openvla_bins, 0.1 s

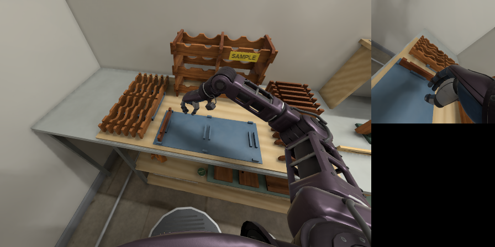R 17 -48 554, -3 61 79, -90 -36 25, 15, tips 12 26 105, 20 54 105, 5 53 105, -8 34 55, -18 33 51. Base. Head -3 51. Camera 1339, 0 -63 -78

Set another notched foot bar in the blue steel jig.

146 129 125 128 138 139 51 128 128 128 128 128 128 128 128 128 128 128 128 128 128 128 128 128 128 128 128
